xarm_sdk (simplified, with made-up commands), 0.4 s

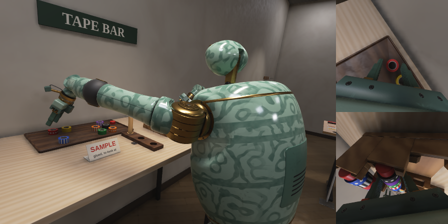R 681 -246 80, 30 67 -68, -83 -17 -53, 52. L 743 486 68, 28 42 -86, 82 -58 -2, 50. Base. Camera -224 604 345, 74 -63 -22, -63 -77 8
right.set_servo_cartesian([681.3, -245.9, 80.4, -142.4, 30.3, -57.2])
right.set_gripper_position(403)
left.set_servo_cartesian([743.2, 486.1, 68.1, -178.9, -30.6, 54.3])
left.set_gripper_position(384)
base.move(0.0, 0.0, 0.0)

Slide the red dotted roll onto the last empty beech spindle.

right.set_servo_cartesian([671.3, -269.6, 109.1, -142.4, 30.3, -57.2])
right.set_gripper_position(402)
left.set_servo_cartesian([748.1, 482.8, 25.8, -178.8, -30.5, 54.2])
